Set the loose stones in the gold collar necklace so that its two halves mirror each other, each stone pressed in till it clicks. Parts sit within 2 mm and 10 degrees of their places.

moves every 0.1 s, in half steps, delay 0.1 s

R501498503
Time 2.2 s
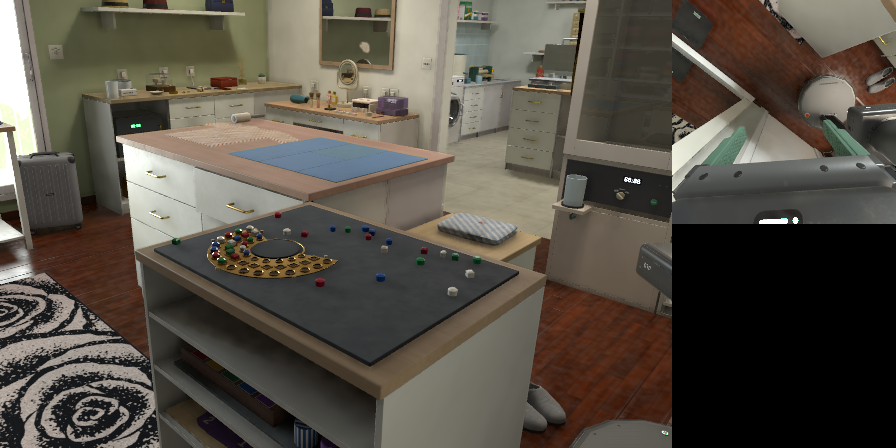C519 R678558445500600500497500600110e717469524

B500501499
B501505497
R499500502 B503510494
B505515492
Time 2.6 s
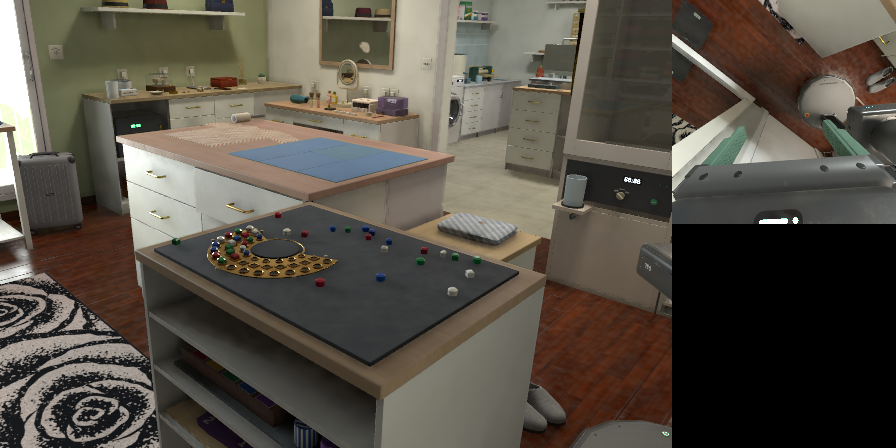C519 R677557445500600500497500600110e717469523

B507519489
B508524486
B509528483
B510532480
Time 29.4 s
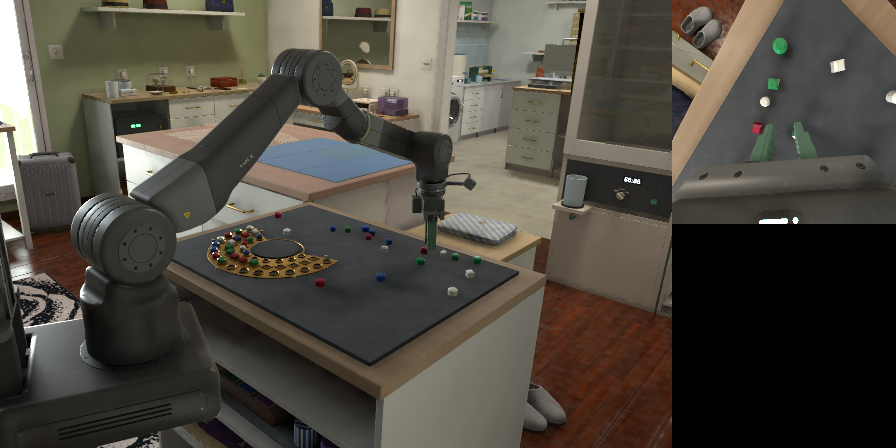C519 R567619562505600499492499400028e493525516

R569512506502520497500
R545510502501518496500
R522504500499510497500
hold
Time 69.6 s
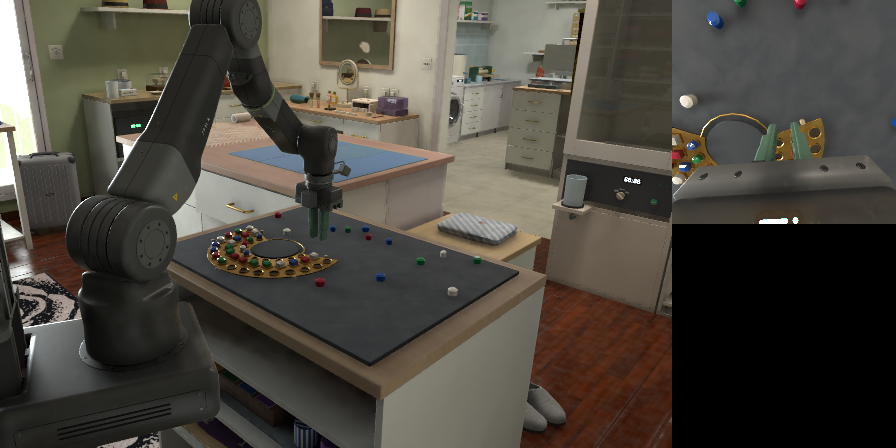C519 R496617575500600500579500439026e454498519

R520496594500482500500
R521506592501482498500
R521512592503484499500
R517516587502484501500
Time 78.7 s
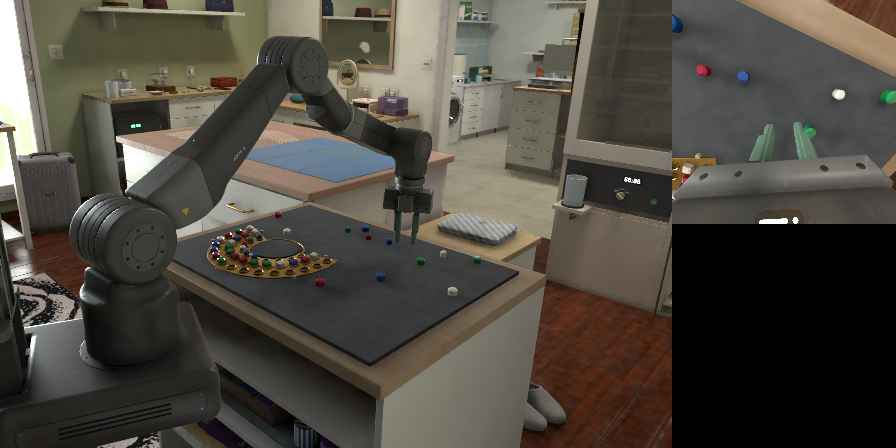C519 R550618566499600500595501470028e485516517

R586514506501510498500
R565512504501508498500
R542510502501508498500
R519504501
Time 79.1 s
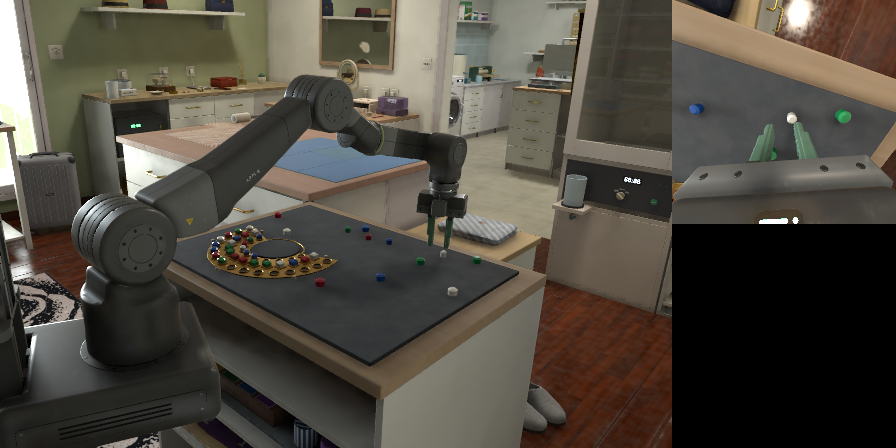C519 R569621567499600500593500463028e496533519

hold
hold
hold
hold
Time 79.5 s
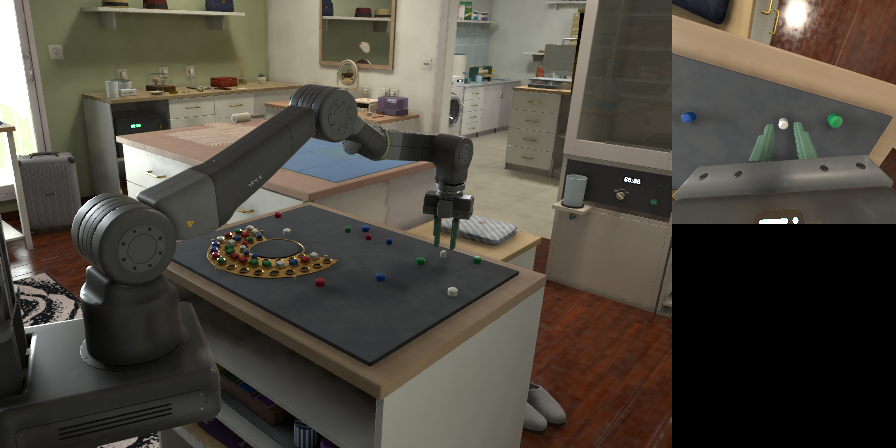C519 R571621568500600500592500461028e497536519

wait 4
R497514498
R496526499
R497526501
R498514499
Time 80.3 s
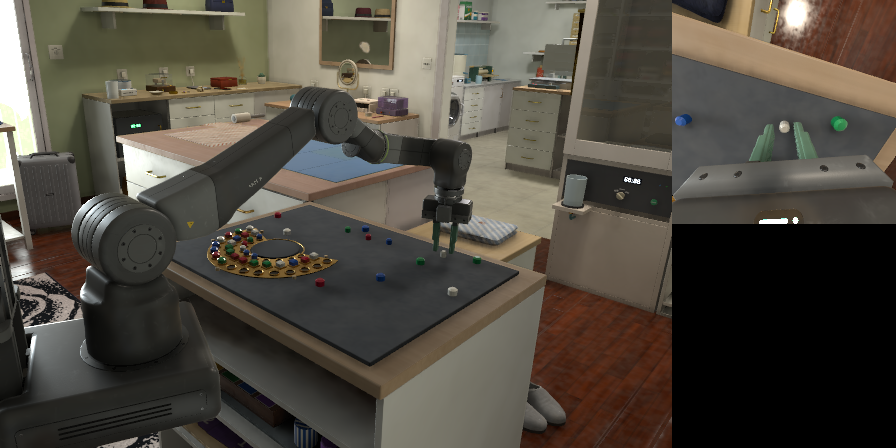C519 R571625568500600500592500461028e497537519

R499506497
hold
R499500497500500500472
hold
hold
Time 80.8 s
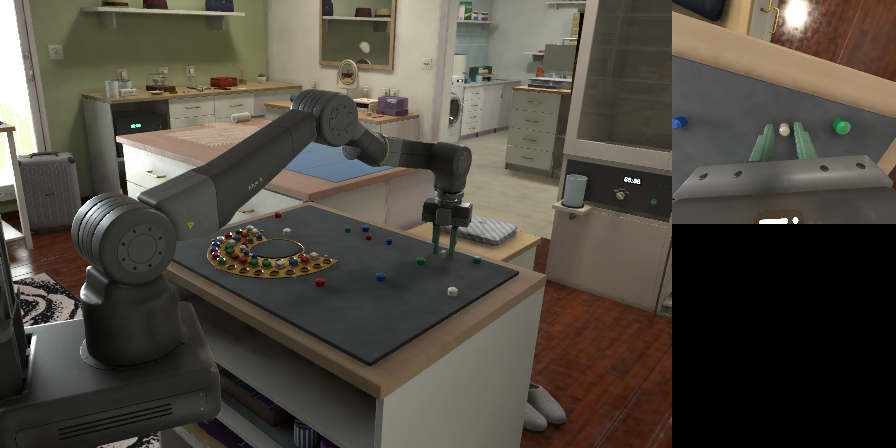C519 R571626568500600500592500461028e498538520

hold
hold
hold
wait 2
R499478497
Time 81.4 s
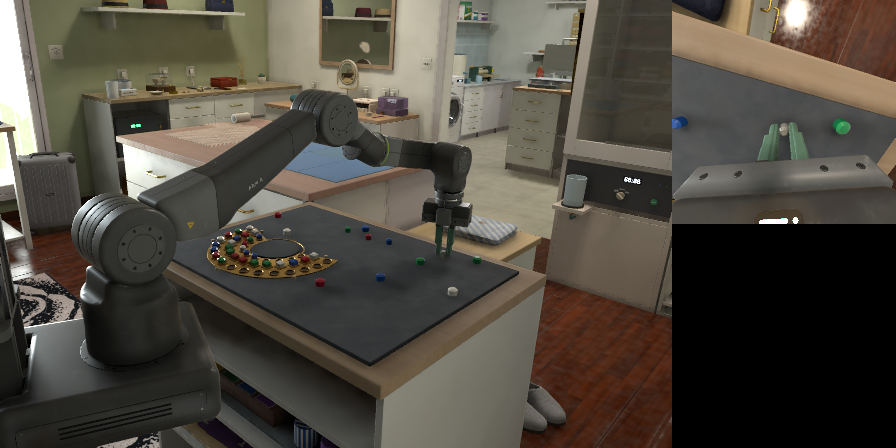C519 R571626568500600500592500461014e498538520

R494460498
R469462493
R438480488
R411484487
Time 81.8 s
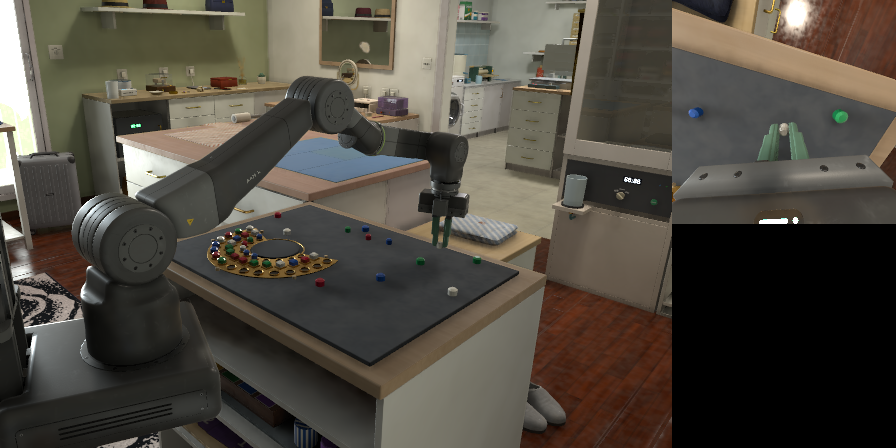C519 R565619567500600500592500461014e493528518

R397486487
R392488484
R390490483
R389492484
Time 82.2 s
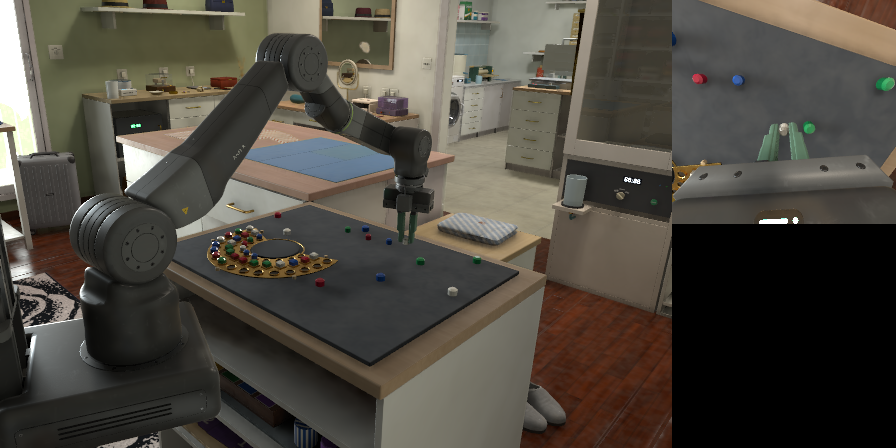C519 R544617565501600500592500461014e483513516

R389494484
R390496483
R390498483
R389500484
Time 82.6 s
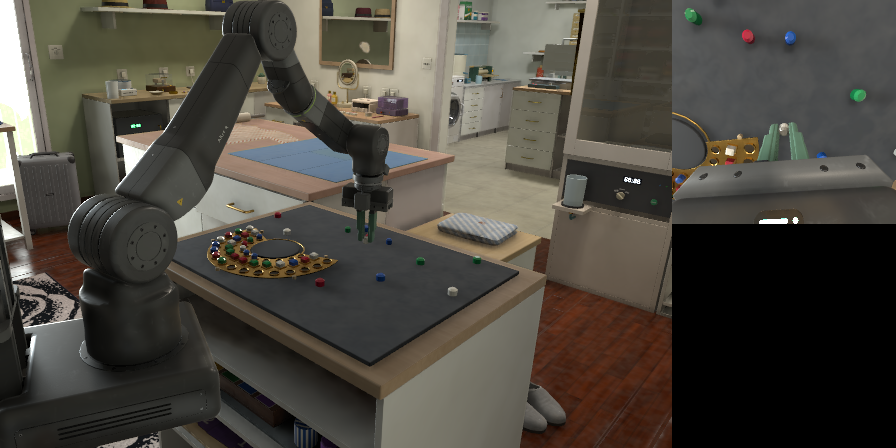C519 R517616561500600500592500461014e466497512

R389502484
R389504484
R392508484
R392510484
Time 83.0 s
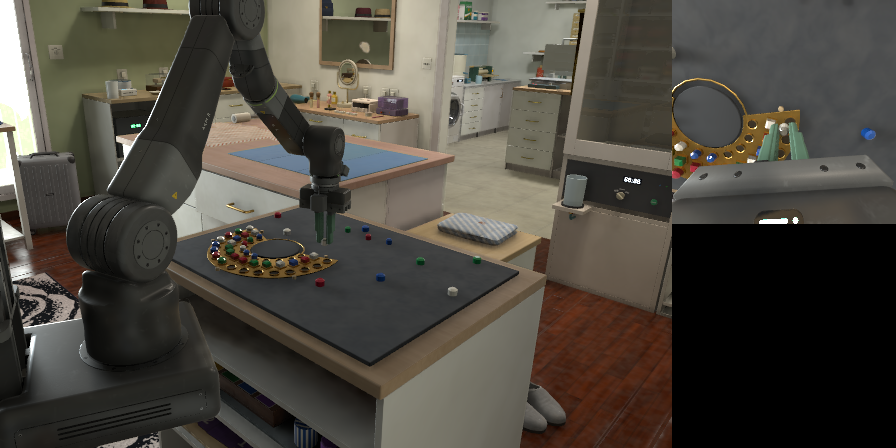C519 R493616558501600500592500461014e453490510

R392512484
R397512484
R407512487
R432512489
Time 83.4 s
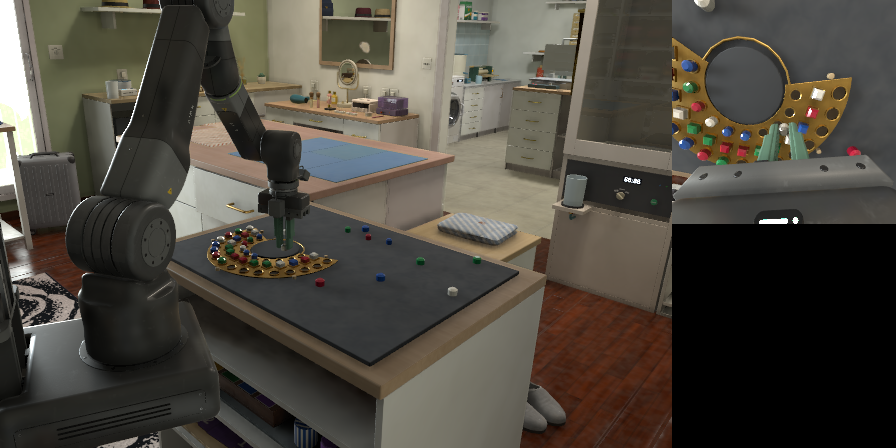C519 R470619555500600500592500461014e441486509

R455512491
R477506494
hold
hold
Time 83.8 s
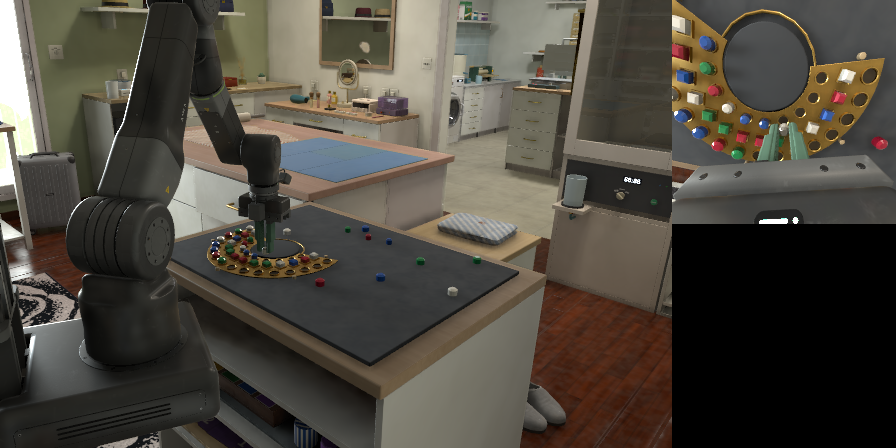C519 R464620554500600500592500461014e438486510

hold
hold
R501512503
R499520504
R499522502
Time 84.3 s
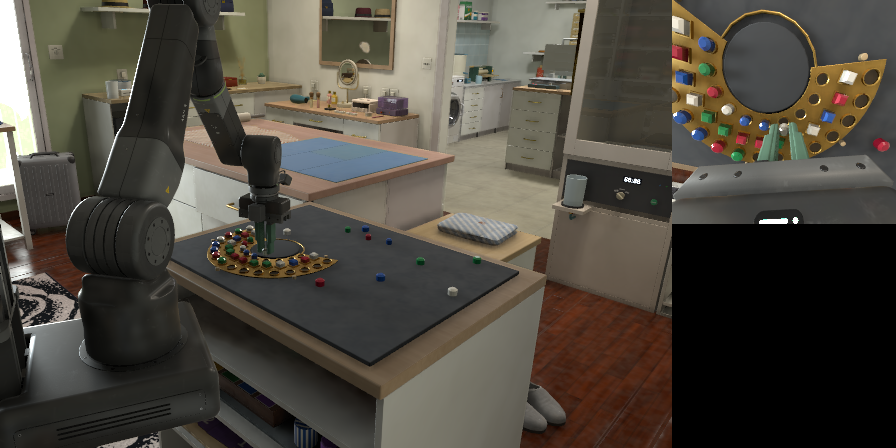C519 R464622555500600500592500461014e438487511

R500518500
R501516498
R499516497
R499516497
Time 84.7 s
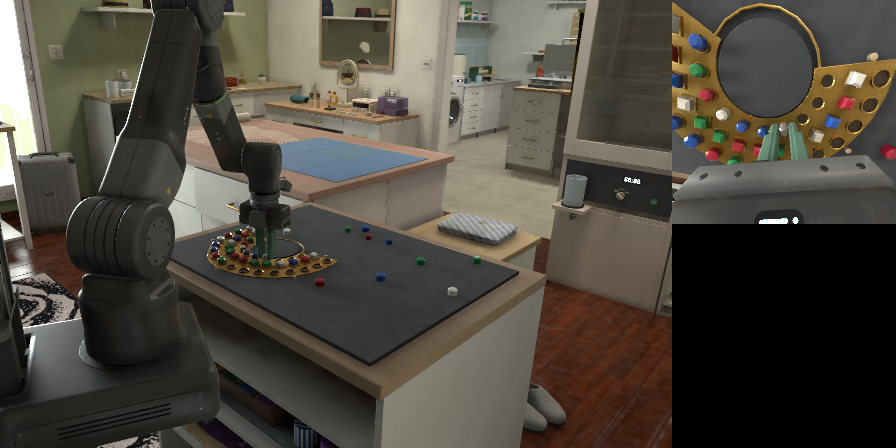C519 R464625555500600500592500461014e439489514

R499518497
hold
hold
R499510497
R499504497500500500510
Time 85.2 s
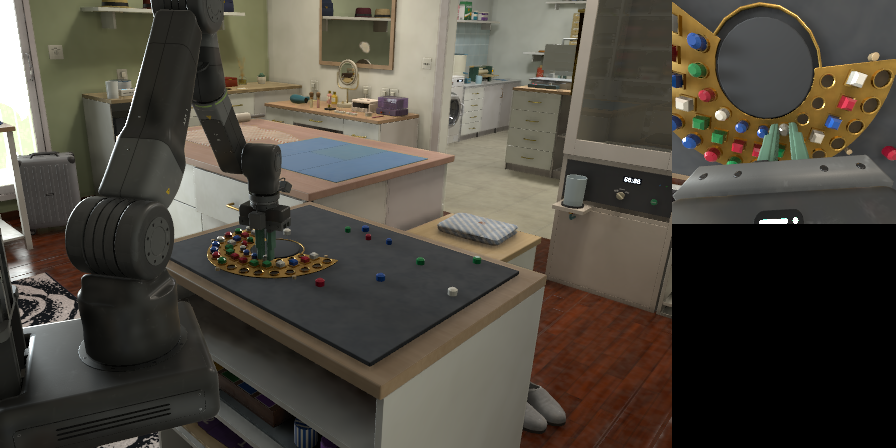C519 R464626555500600500592500461014e439489514

R499502497500500500505
hold
hold
hold
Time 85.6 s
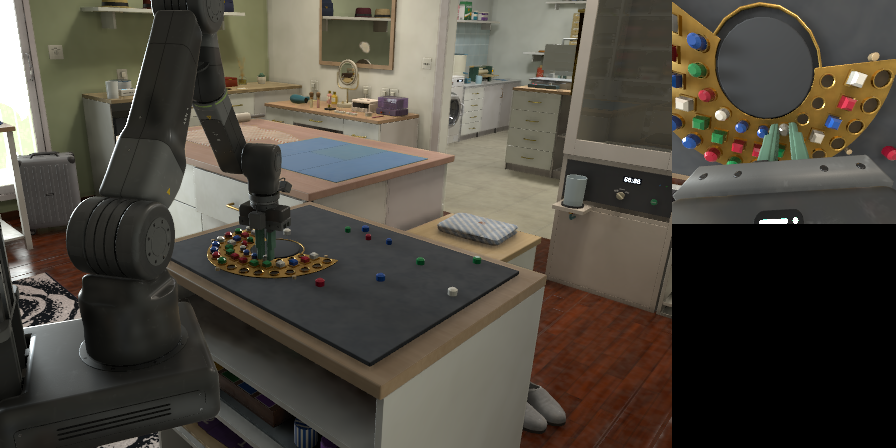C519 R464626555500600500592500461022e439489514

hold
R501498498
R500482500
R502466501
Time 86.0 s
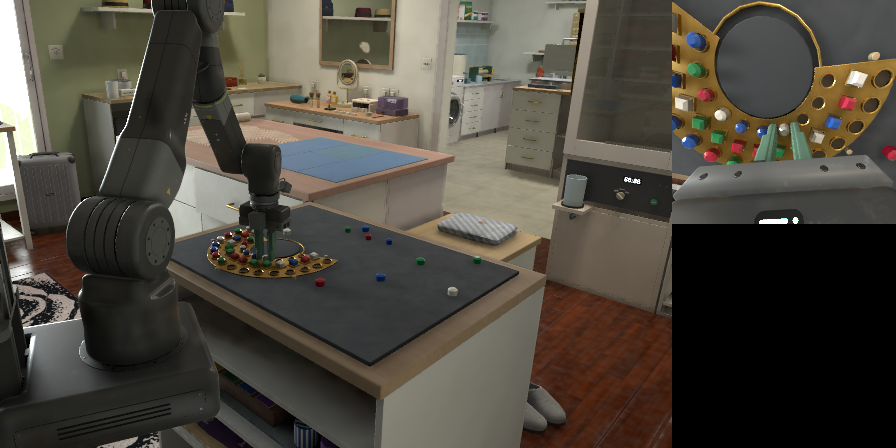C519 R464626555500600500592500461019e439489514

R521468512
R545478526500498500509
R566486541500496500500
R579488547
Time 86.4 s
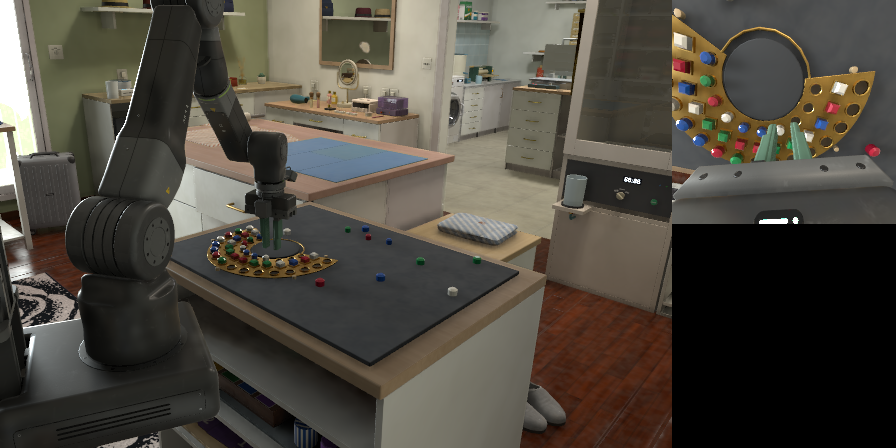C519 R469619558500600500592500462019e440487511

R582490550500498500500
R584492551500496500500
R583496552
R581500551500498500500
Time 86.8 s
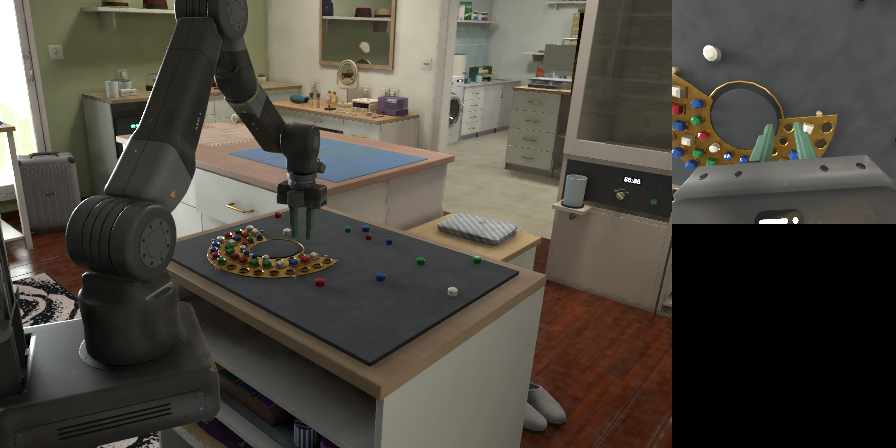C519 R487616569500600500593500464028e450493516

R582504550500496500500
R584506551501496498500
R581510551
R580514550501498498500
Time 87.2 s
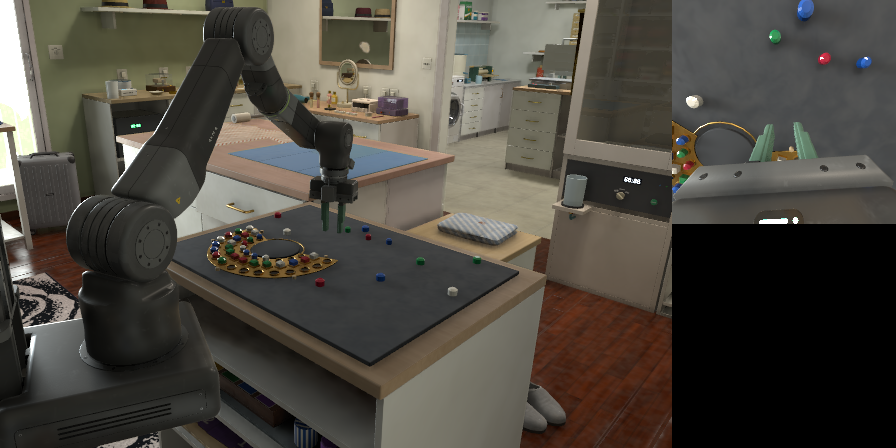C519 R508617583500600500594500466028e462507525

R577516546501496498500
R568516542
R550514530500498500500
R532512520
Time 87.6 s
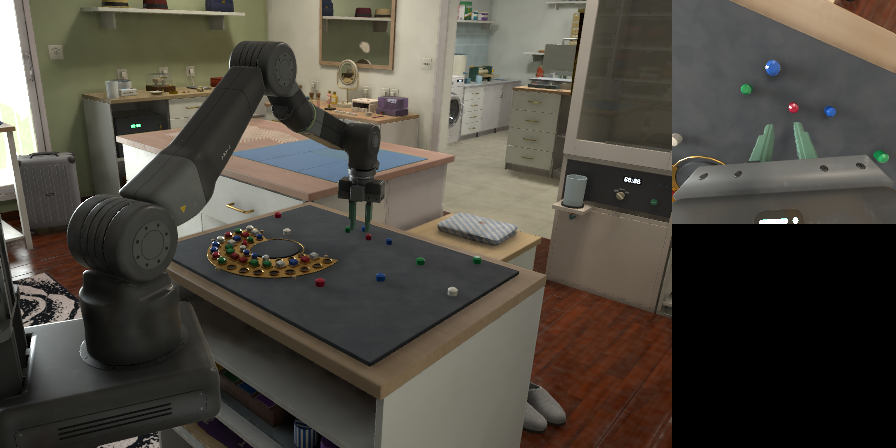C519 R524620593500600500595500468028e471522531

R516506509501498498500
R504502501
hold
hold
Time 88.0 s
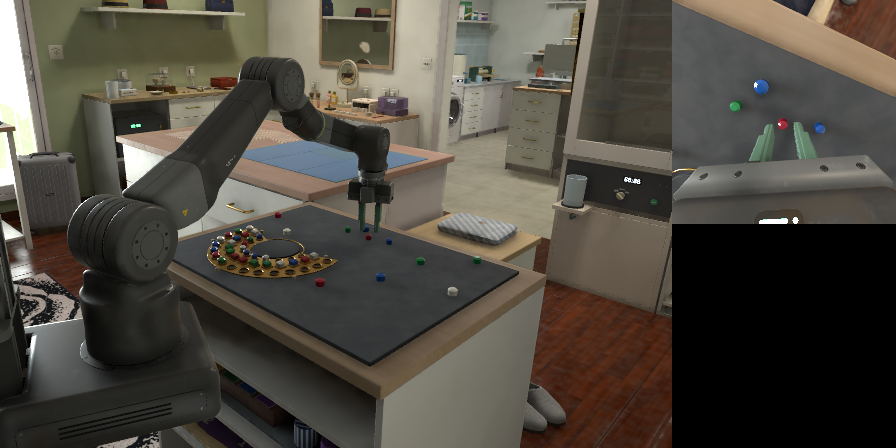C519 R527622595500600499595500469028e472524532

R497516498
R496526499
R496524499
R498512499
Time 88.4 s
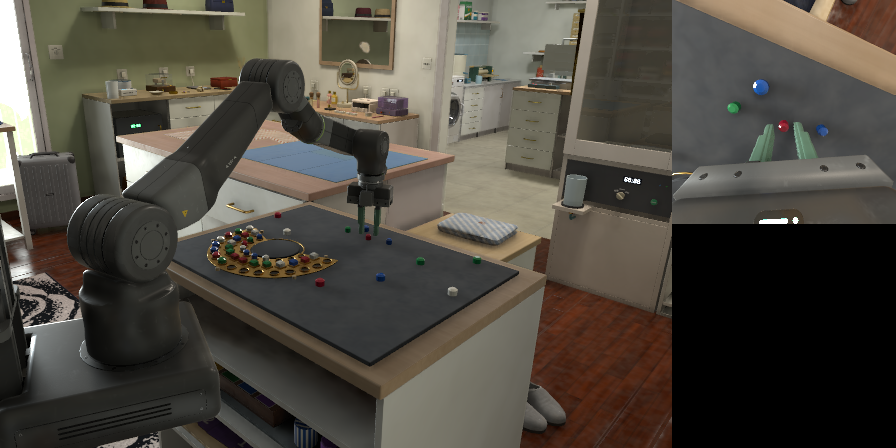C519 R527625595500600499595500469028e472526533

hold
R499502497
R499500497502500501472
hold
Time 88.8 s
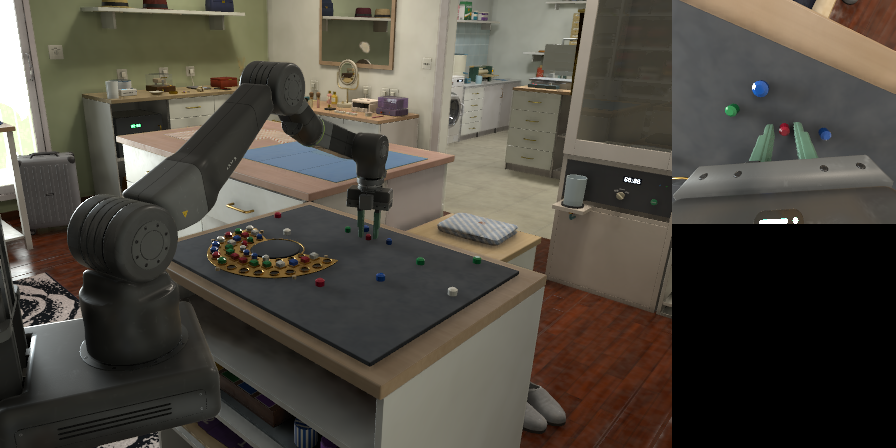C519 R527626595500600500595500469028e472527533

hold
hold
hold
hold
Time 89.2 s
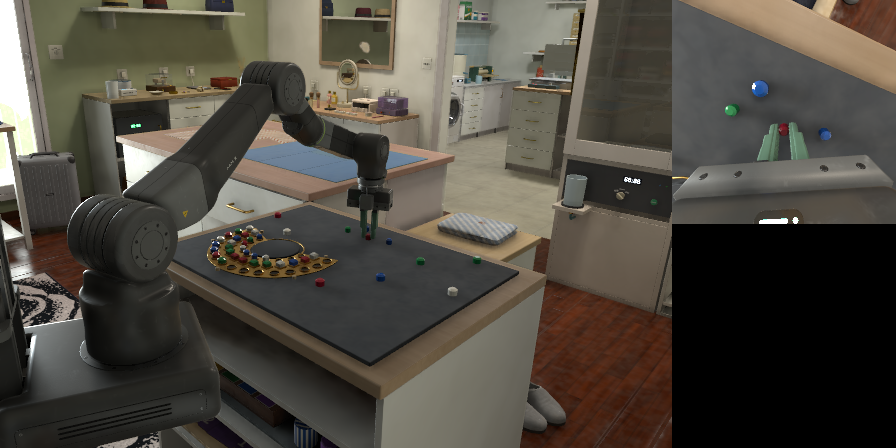C519 R527626595500600500595500469014e473526533

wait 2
R498480499
R495460494
R475460480500496500500
R453474463500492500500
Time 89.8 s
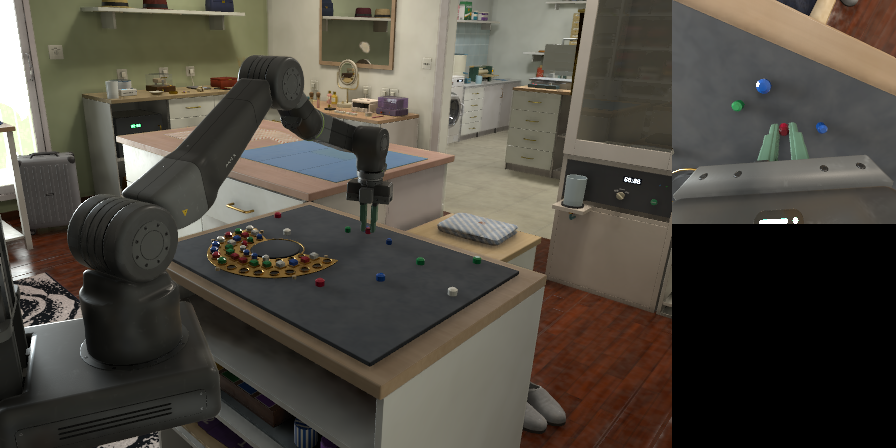C519 R525620594500600500596500470014e471521531

R433480449500490500500
R420484440500490500500
R415488434498490499500
R413492432498490499500
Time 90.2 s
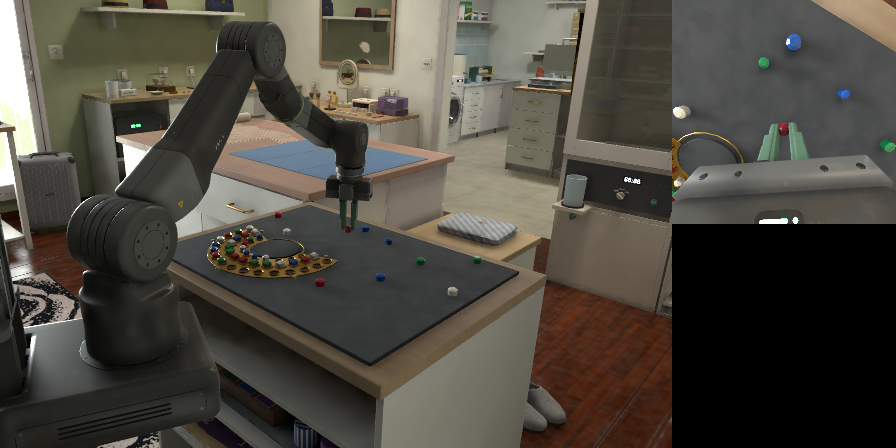C519 R508616581500600500598500478014e461504523

R413496432499490502500
R415500434499490502500
R415506434500490500500
R413510435500490500500
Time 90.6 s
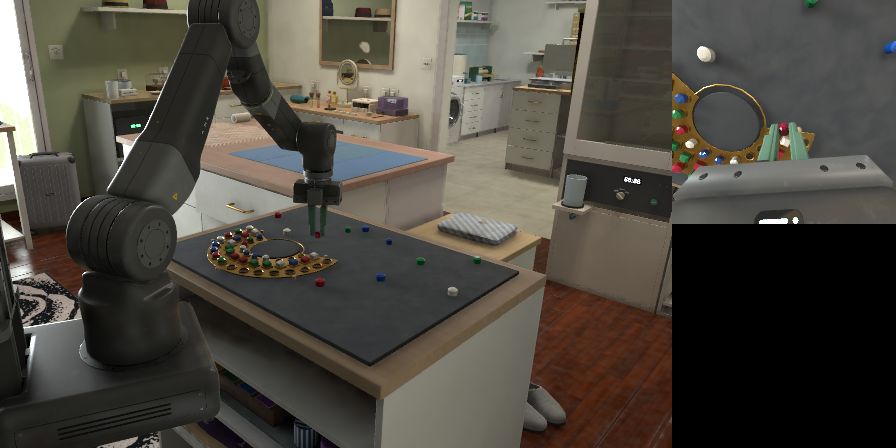C519 R489616567501600500599499486014e451493515

R418514439499490502500
R428516445499490502500
R446516458500490500500
R466514472500492500500
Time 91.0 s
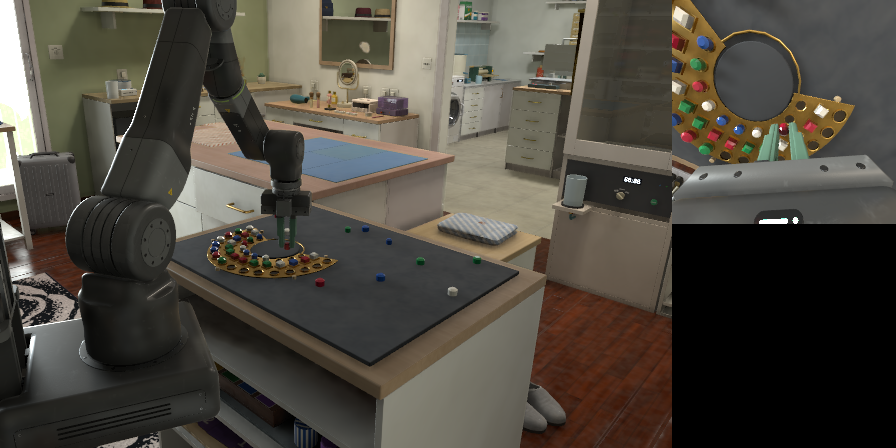C519 R474619556501600500600499493014e443487510

R484508484
hold
hold
hold
hold
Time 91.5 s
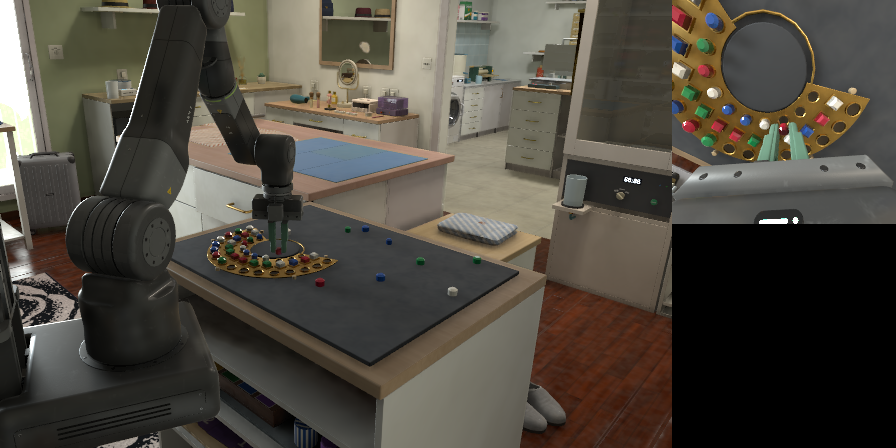C519 R472620554500600500600500495014e442487510

R499512502
R499520504
R499520502
R498518499
R499516497
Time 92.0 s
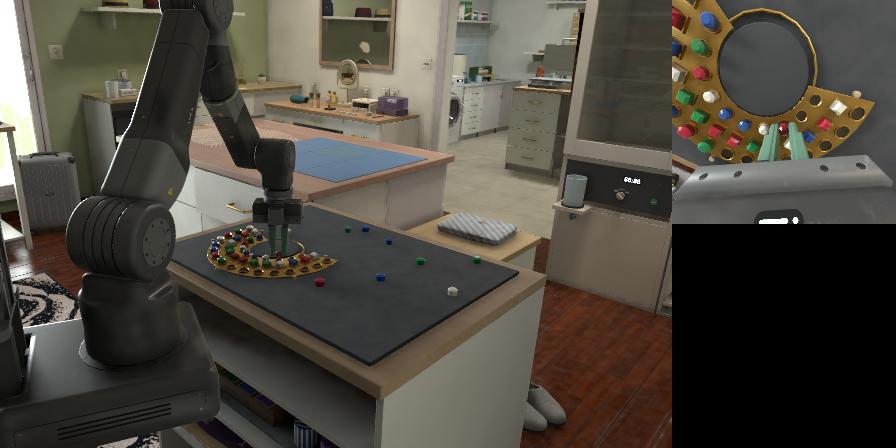C519 R472623555500600499600500495014e443489513

R501516498
R499516497
R498520499
hold
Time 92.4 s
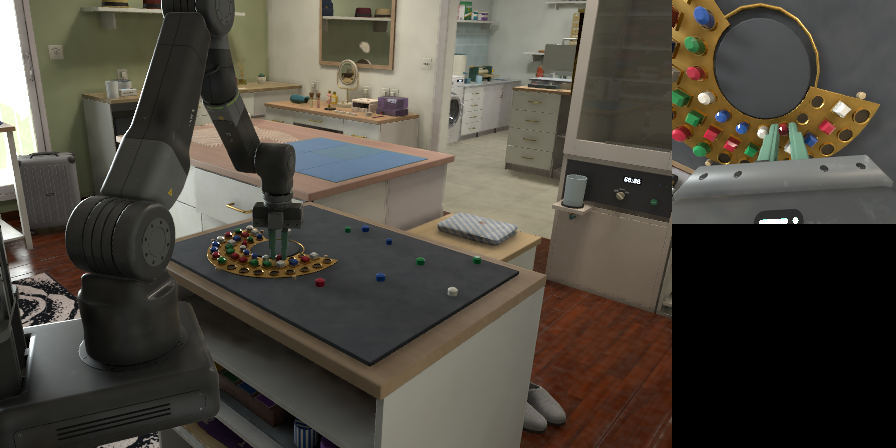C519 R472626555500600500600500495014e443490514

R498518499
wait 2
R498510499
R498504499502500501510
R498504499502500501505
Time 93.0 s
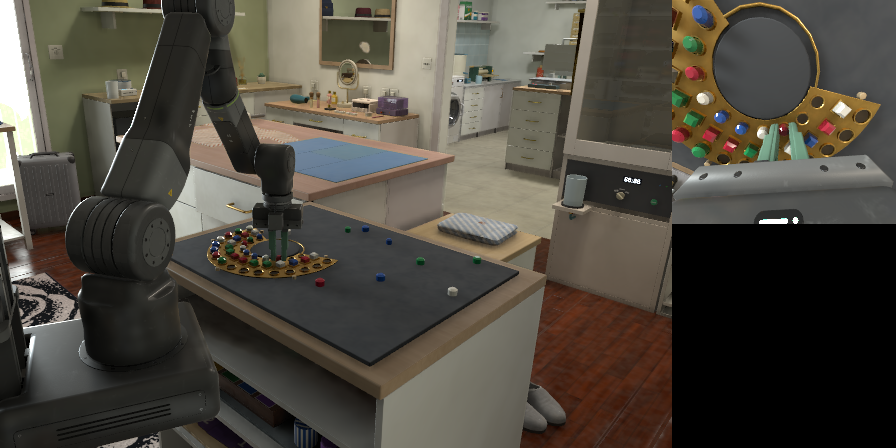C519 R472626555501600500600499495014e443490514

hold
hold
hold
hold
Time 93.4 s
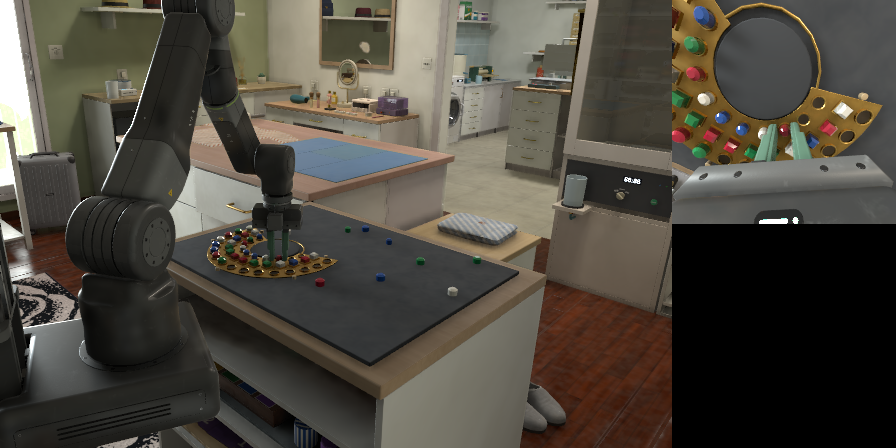C519 R472626555500600500600500495019e443490514

R501498498500500500500
R501480498
R503464499
R516466519500504500500
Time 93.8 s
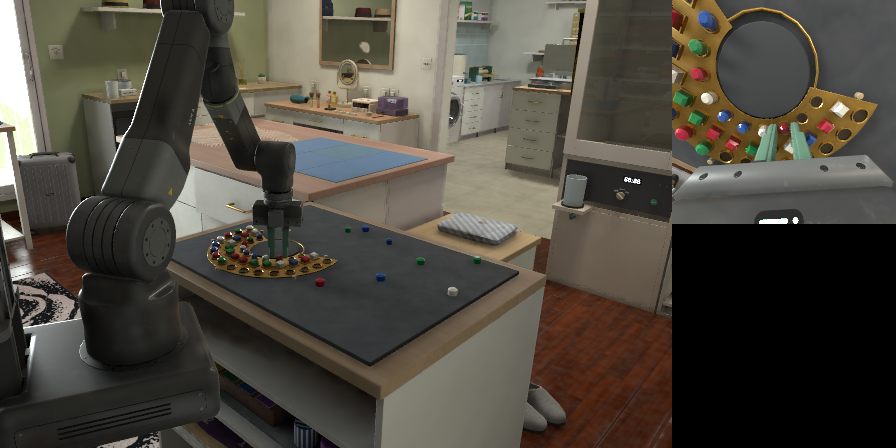C519 R472622555500600500600500495019e443488512

R535478544500508500510
R550484564500510500500
R561486577500510500500
R565490582500510500500
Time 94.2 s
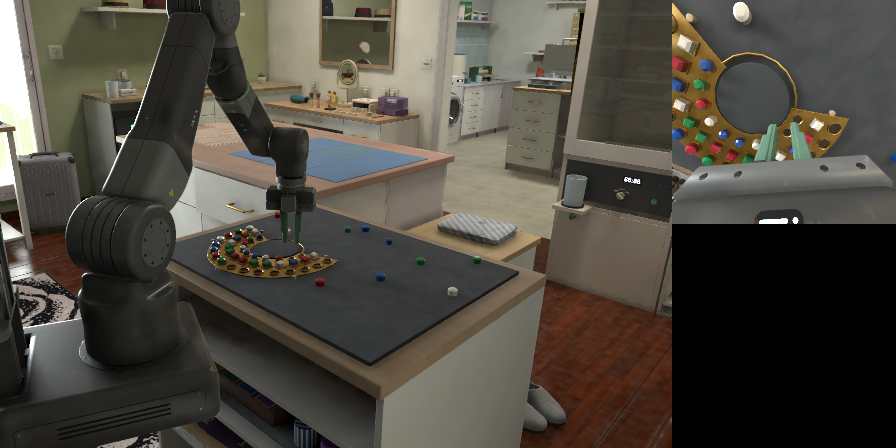C519 R482617568500600500599500488019e447492516

R565494582500510500500
R565498582501510498500
R565504582501510498500
R565510582500510500500
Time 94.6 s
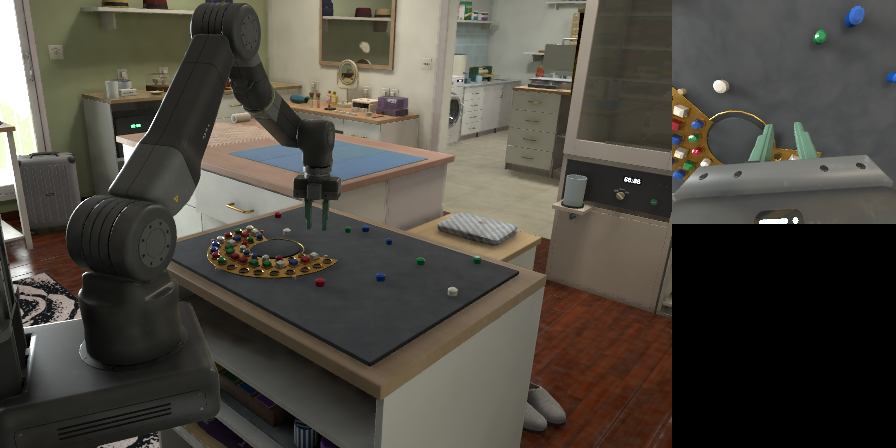C519 R495616585500600499598500481029e453501523

R563512580502510501500
R560516575503510499500
R554518566501510498500
R539516549501510498500
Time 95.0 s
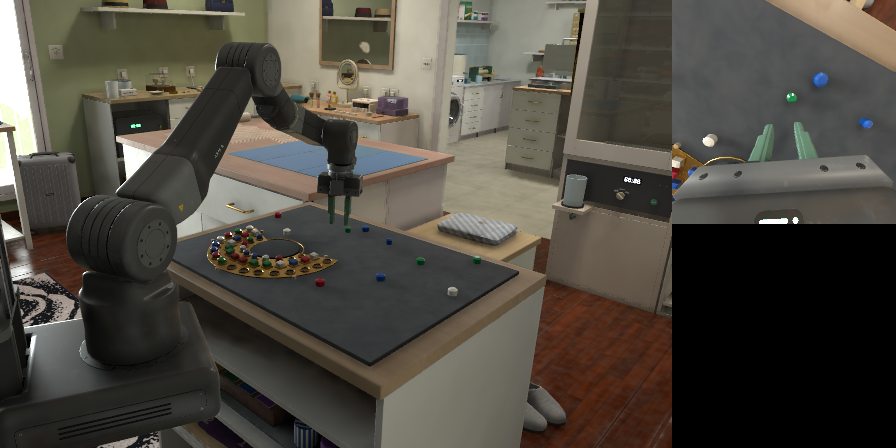C519 R510620604500600499596500473029e463523536

R524514531503508499500
R511506515
hold
hold
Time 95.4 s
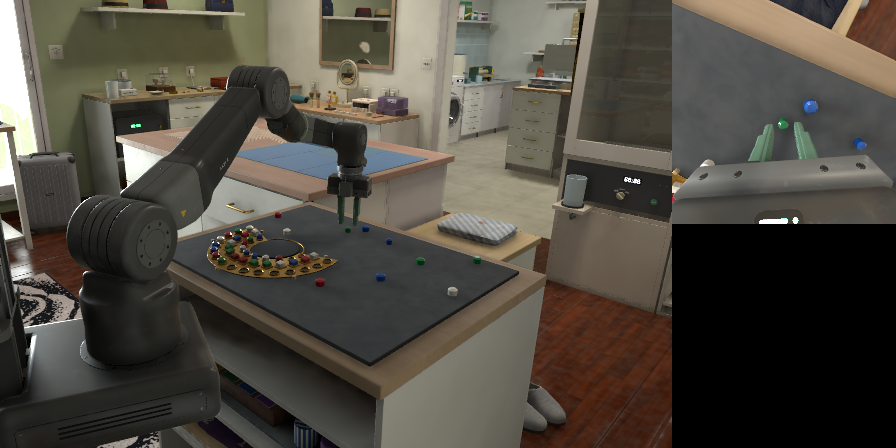C519 R514622609500600500595500469029e465529538

hold
R498514499
R497526501
R498524499
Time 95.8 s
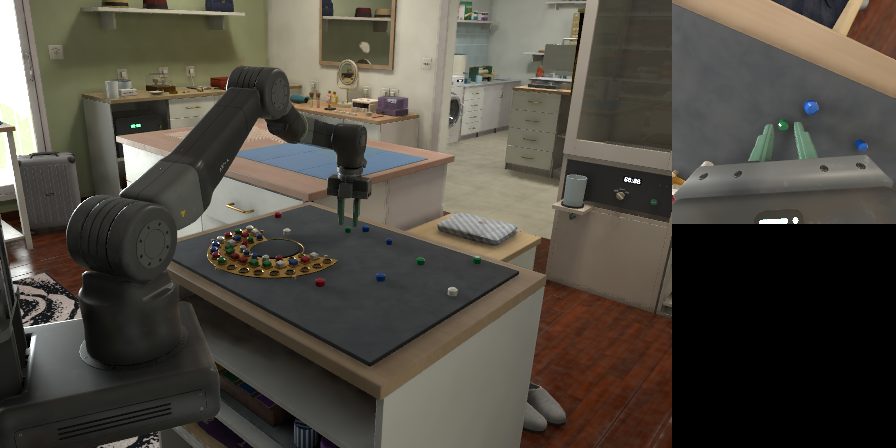C519 R514625609500600500595500469029e465530539

R498512499
R499506497
hold
hold
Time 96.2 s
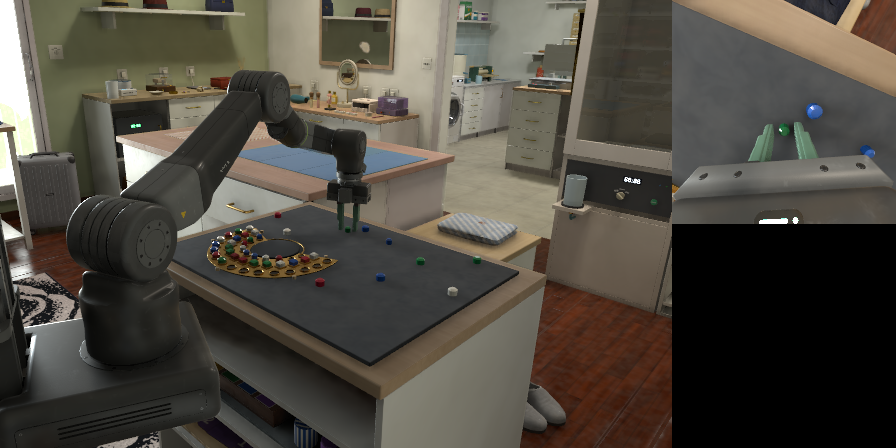C519 R514626609500600500595500469029e465531539

R498498496500500500471
hold
hold
hold
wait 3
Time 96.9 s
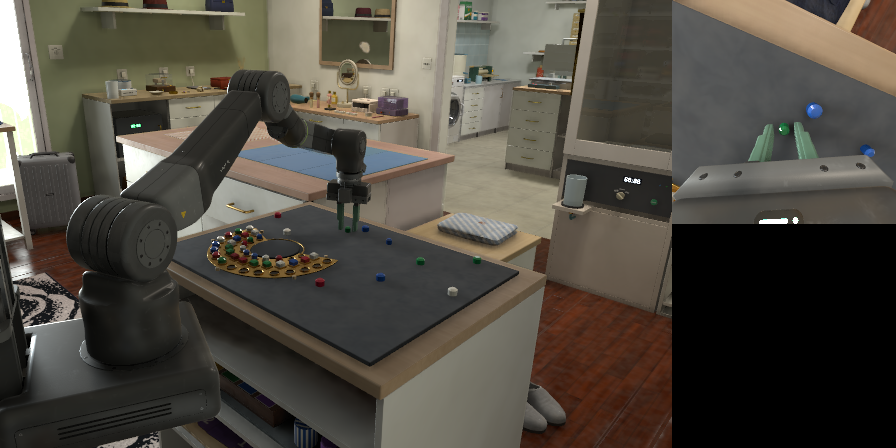C519 R514626609500600500595500469029e465531539

hold
hold
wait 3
R499480497
R496460495
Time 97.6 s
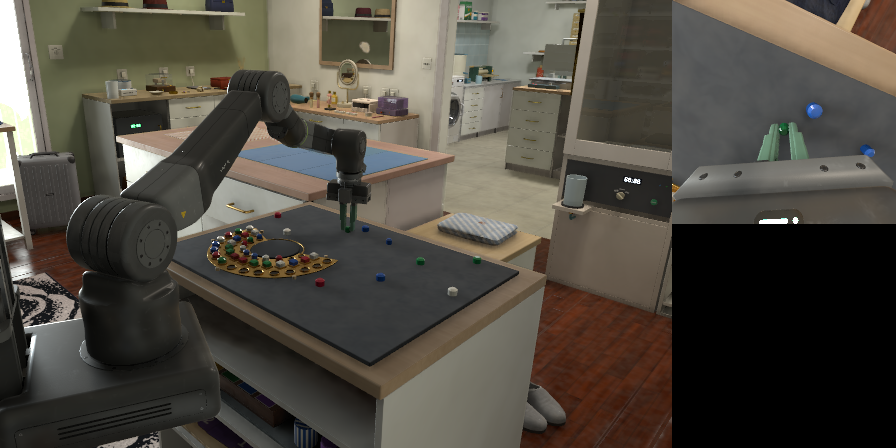C519 R514625609500600500595500469014e465530539

R484460477500502500500
R470474455500504500500
R458480434
R449482423500502500500
